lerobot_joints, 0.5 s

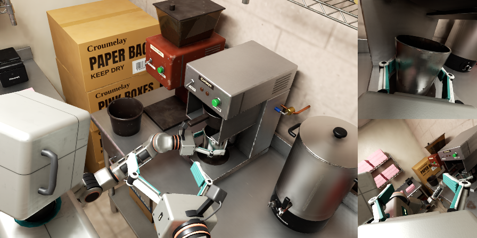R joints 76 52 -6 142 -95 72 36, 297 -118 558, 35 93 -7, 85 -35 -38, 144. L joints 27 2 -5 85 -146 40 -48, 798 154 103, 89 -45 -10, -45 -89 0, 108. Torso joints 332. Camera 17 -486 1092, 49 57 -66, 80 -60 6
{"right_j1.pos": 76.1, "right_j2.pos": 52.1, "right_j3.pos": -6.5, "right_j4.pos": 142.4, "right_j5.pos": -95.2, "right_j6.pos": 72.3, "right_j7.pos": 36.5, "right_grip.pos": 100, "left_j1.pos": 26.8, "left_j2.pos": 1.8, "left_j3.pos": -4.8, "left_j4.pos": 84.8, "left_j5.pos": -145.8, "left_j6.pos": 40.2, "left_j7.pos": -47.8, "left_grip.pos": 75, "t1.pos": 331.7}

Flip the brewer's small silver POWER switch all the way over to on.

{"right_j1.pos": 76.1, "right_j2.pos": 52.1, "right_j3.pos": -6.5, "right_j4.pos": 142.4, "right_j5.pos": -95.2, "right_j6.pos": 72.3, "right_j7.pos": 36.5, "right_grip.pos": 100, "left_j1.pos": 26.2, "left_j2.pos": 2.0, "left_j3.pos": -4.8, "left_j4.pos": 85.7, "left_j5.pos": -146.0, "left_j6.pos": 40.5, "left_j7.pos": -47.7, "left_grip.pos": 100, "t1.pos": 331.6}
